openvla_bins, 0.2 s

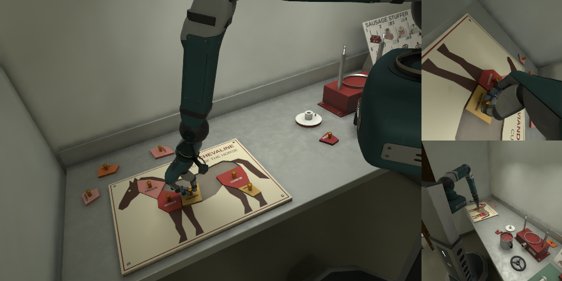R -68 151 846, 37 64 67, -92 33 20, 8, tips 16 32 125, 24 54 126, 7 56 124. Base. Camera 637, -14 -81 -57

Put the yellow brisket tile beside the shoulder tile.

128 129 130 128 128 128 0 127 128 128 128 128 128 128 128 128 128 128 128
